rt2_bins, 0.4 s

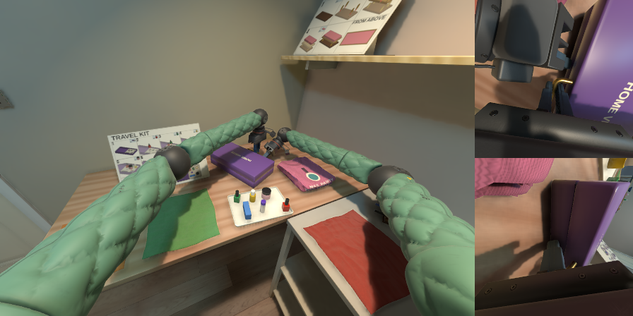R 890 -267 23, -28 72 -63, -62 37 69, 0. L 932 -249 64, -1 1 -100, -63 78 1, 9. Base. Camera 154 -19 542, 83 -12 -54, -15 -99 0

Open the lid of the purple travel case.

0 126 126 129 128 128 115 255 127 123 128 127 127 115 255 128 128 128
